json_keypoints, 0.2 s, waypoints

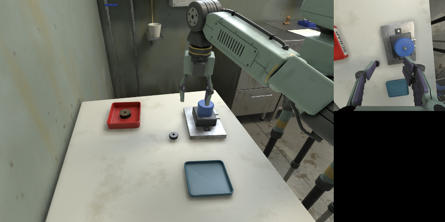R 591 -67 1002, -1 0 -100, -95 31 0, 68. Base. Camera 788 432 1340, -16 -79 -60, -98 20 1
{"arm": {"points": [591.5, -66.9, 1122.3, 632.8, -81.2, 1002.2, 548.8, -53.7, 1002.5]}, "base": [0.0, 0.0, 0.000]}

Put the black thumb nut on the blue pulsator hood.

{"arm": {"points": [657.8, -40.2, 1072.3, 699.5, -54.0, 952.2, 615.6, -26.2, 952.4]}, "base": [-0.5, 0.3, 0.000]}
